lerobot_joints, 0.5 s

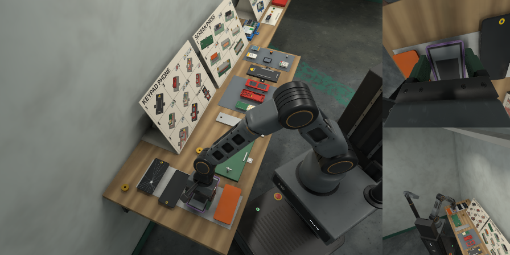R joints 27 32 113 34 30 91, 483 -158 48, 27 17 -95, 54 -84 0, 74. Torso joints 513. Base. Camera 701 209 1035, -29 -54 -79, -86 50 -2
{"j1.pos": 27.2, "j2.pos": 31.7, "j3.pos": 113.3, "j4.pos": 34.2, "j5.pos": 29.7, "j6.pos": 91.2, "grip.pos": 78, "t1.pos": 512.5, "forward.pos": 0.0, "left.pos": 0.0, "turn_left.pos": 0.0}

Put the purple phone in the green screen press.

{"j1.pos": 40.5, "j2.pos": 16.6, "j3.pos": 126.2, "j4.pos": 31.4, "j5.pos": 36.4, "j6.pos": 80.7, "grip.pos": 68, "t1.pos": 512.6, "forward.pos": 0.1, "left.pos": 0.0, "turn_left.pos": 0.0}
